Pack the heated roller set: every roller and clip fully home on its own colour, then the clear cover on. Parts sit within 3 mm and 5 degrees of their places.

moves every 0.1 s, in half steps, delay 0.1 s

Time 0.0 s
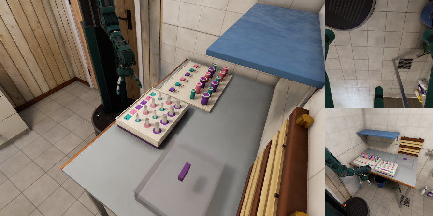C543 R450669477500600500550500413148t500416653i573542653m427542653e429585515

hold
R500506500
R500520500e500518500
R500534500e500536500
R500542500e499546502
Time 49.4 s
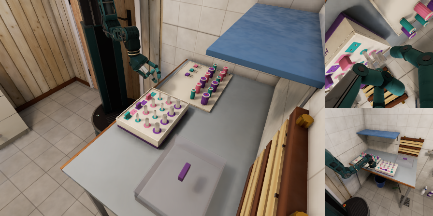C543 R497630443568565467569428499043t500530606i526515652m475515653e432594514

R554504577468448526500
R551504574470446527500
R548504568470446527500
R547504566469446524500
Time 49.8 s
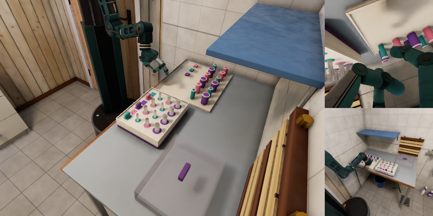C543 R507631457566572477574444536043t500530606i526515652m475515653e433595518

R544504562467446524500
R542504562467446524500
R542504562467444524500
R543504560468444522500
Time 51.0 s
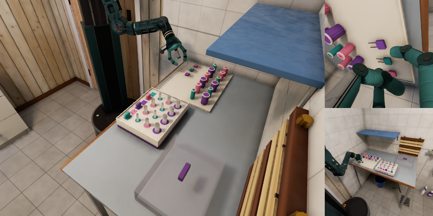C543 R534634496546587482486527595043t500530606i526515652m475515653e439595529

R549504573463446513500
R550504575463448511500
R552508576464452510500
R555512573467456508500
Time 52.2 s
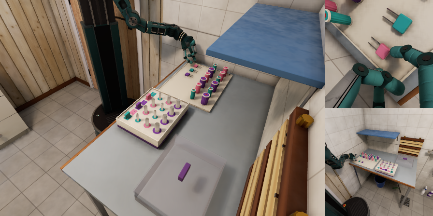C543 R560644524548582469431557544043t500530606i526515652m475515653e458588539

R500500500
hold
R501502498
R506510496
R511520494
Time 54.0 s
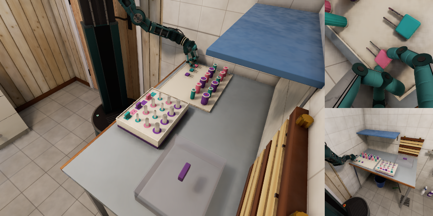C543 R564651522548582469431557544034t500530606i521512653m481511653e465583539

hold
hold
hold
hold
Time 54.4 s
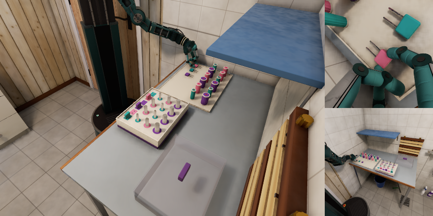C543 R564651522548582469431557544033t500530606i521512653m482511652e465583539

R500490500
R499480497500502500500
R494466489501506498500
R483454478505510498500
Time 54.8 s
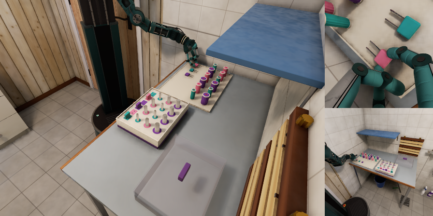C543 R563648521548582469431557545033t500530606i521512653m482511652e464584538

R467452459512518496500
R451456438517526496500
R439468420522536494500
R434476412525544491500
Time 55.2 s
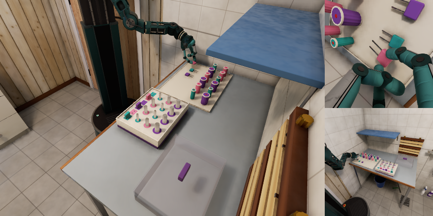C543 R556638511546584470441554560031t500530606i519511653m483510652e455589535

R434482412530550490500
R435484412530554488500
R438486418531556486500
R441486421532556485500
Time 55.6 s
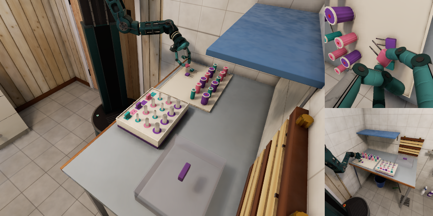C543 R540634491542586473477539589031t500529606i519511653m482510652e446593529

R442486424533558483500
R443486426533558483500
R444488429533558483500
R446488429533558483500
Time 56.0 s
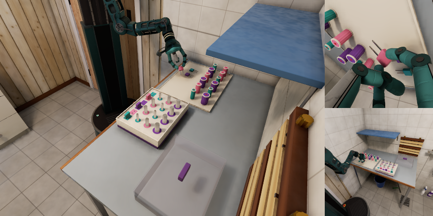C543 R529632477543587476515519597031t500530606i519511653m482510652e444593526

R447488428531558480500
R446488429532558478500
R446488429530556477500
R444488429530556477500
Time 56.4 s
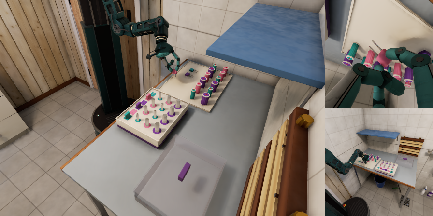C543 R517630462547585478555491583031t500530606i519511653m482510652e443593520

R444488429531556476500
R442488428530556473500
R441488425528554472500
R440488423528552472500
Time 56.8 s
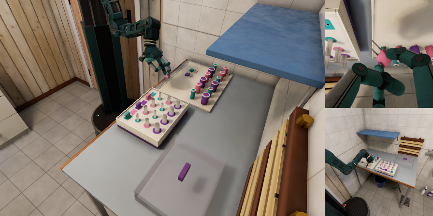C543 R504627445555580475580459545031t500530606i519511653m482510652e440592511

R438486422528550472500
R435486419527550470500
R432486415525548469500
R431486413523546468500
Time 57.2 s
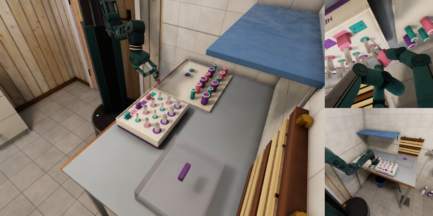C543 R490624428562572469577436505031t500530606i519511653m482510652e437590502

R428486410521542469500
R427490407517538472500
R431498413513530477500
R438506422512522481500
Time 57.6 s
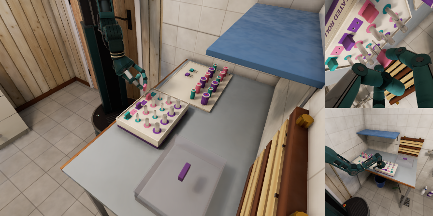C543 R475622409566564460560423477031t500529606i519511653m482510652e431585490

R451520438508516486500
R464534454504512491500
R480544475502508494500
R490546487501504496500
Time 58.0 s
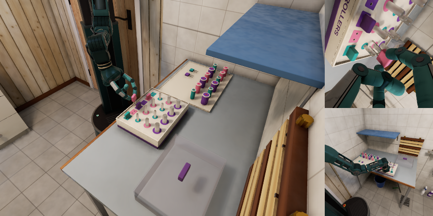C543 R467628398568560457550420468031t500530606i519511653m482510652e427581483

R497538497
R500524500
R500512500
hold
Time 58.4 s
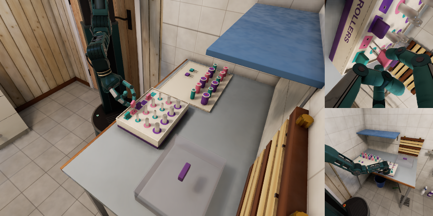C543 R467634398568559457550419468031t500529606i519511653m482510652e427581482

hold
hold
R501496503499506502500
R500494504500510504500
R502492505500516506500
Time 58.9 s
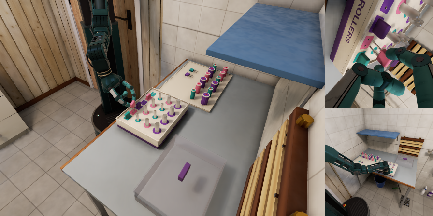C543 R467633398566560455550420467031t500530606i519511653m482510652e427582484

R504492506499522508500
R504496506498522510500
R502500505499518508500
R501504503499512504500
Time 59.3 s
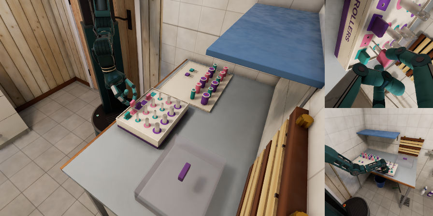C543 R467632399557563447549422461031t500530606i519511653m482510652e429584487

R500508500499506502500
hold
R500502500
hold
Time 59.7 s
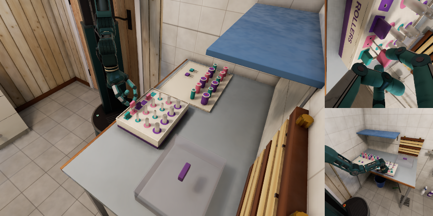C543 R467633399552564443549423459031t500530606i519511653m482510652e430585488

hold
R501502503500502500500
R501504503499504502500
R499504502
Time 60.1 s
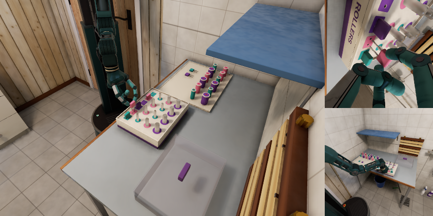C543 R467634399551564442549423458031t500530606i519511653m482510652e430585489

R500506500
R500506500
R500506500
R500508500
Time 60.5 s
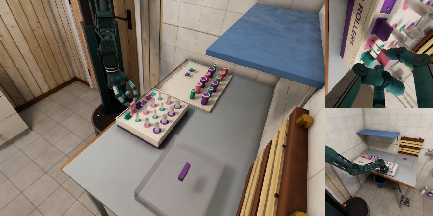C543 R467635399551564442549423458031t500529606i519511653m482510652e430585489

R500510500
hold
hold
hold
hold
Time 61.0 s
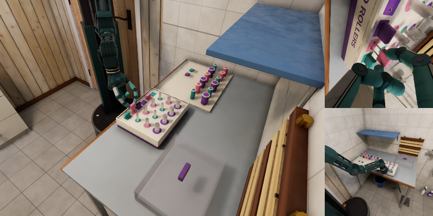C543 R467636399551564442549423458031t500530606i519511653m482510652e430585489

R500506500501498498500
R498512499503498499500
R498512499
R501510498
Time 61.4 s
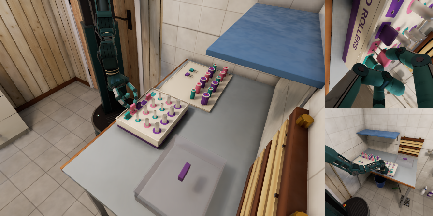C543 R467638399551564443549424458031t500530606i519511653m482510652e430585488

hold
R500502500
hold
hold
Ri506504500m493504500
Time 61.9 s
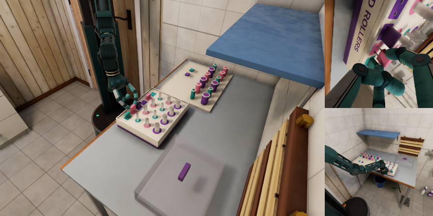C543 R467639399551564443549424458031t500529606i519511653m482510652e430584488

Ri508505500m493504499
Ri508505499m493504498
Ri505503500m494503500
Ri502501501m498501501
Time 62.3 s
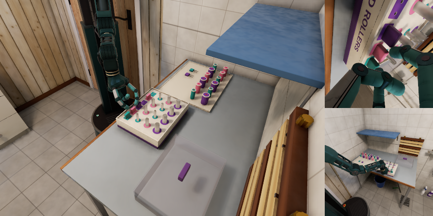C543 R467639399551564443549424458042t500530606i526515652m475514651e430584488

Ri500500502
Ri497498502m501499501
Ri496498502
Ri496498501
